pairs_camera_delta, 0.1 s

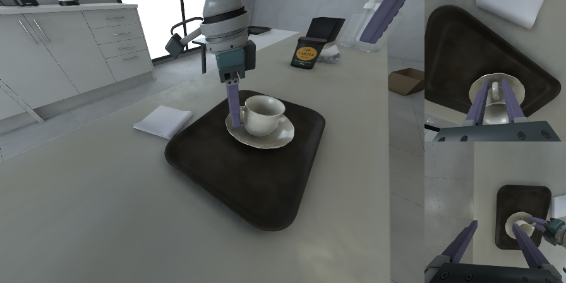R 162 -69 86, 0 69 72, -76 -47 45, 80. L 51 -57 318, 20 68 71, -3 -72 69, 30. Camera 240, 0 -69 -72

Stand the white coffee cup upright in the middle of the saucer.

L: position x=+0 y=+0 z=+0 grip=+4
